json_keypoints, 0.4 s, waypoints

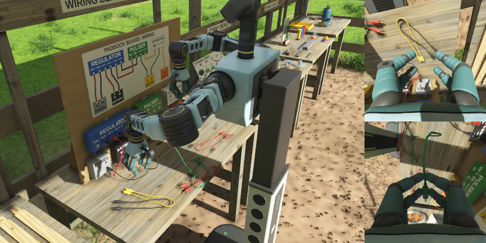R 359 10 381, -1 -3 -100, 98 22 -1, 0, tips 19 -9 129, 19 7 129, -19 12 130, -19 -11 130. L 296 403 235, 7 -1 -100, 17 99 0, 35, tips 19 26 131, 19 -26 131, -19 -26 131, -19 26 131. Base. Camera -411 1101 992, 50 -71 -49, -82 -57 -2
{"right": {"points": [359.9, 13.6, 501.3, 349.3, 7.7, 381.4, 368.8, 12.1, 381.2], "thumb": [18.7, -8.6, 129.4], "index": [18.6, 6.8, 129.3], "middle": [-18.6, 11.8, 129.9], "ring": [-18.6, -11.4, 130.2]}, "left": {"points": [287.9, 404.0, 355.2, 300.4, 430.4, 235.6, 291.1, 375.8, 235.4], "thumb": [18.5, 25.8, 131.2], "index": [18.6, -25.8, 131.1], "middle": [-18.6, -26.1, 131.0], "ring": [-18.6, 26.1, 131.0]}, "base": [0.0, 0.0, 0.000]}

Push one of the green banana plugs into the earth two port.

{"right": {"points": [395.6, -23.6, 398.5, 390.4, -33.3, 278.6, 404.9, -19.6, 278.5], "thumb": [18.5, 6.3, 122.3], "index": [18.6, -16.3, 115.2], "middle": [-18.6, -14.2, 115.9], "ring": [-18.6, 15.4, 115.2]}, "left": {"points": [288.2, 402.5, 355.7, 300.8, 429.1, 236.1, 291.4, 374.3, 235.9], "thumb": [18.5, 25.5, 131.2], "index": [18.6, -25.8, 131.0], "middle": [-18.6, -25.8, 130.8], "ring": [-18.6, 25.7, 130.8]}, "base": [0.1, 0.0, 0.000]}
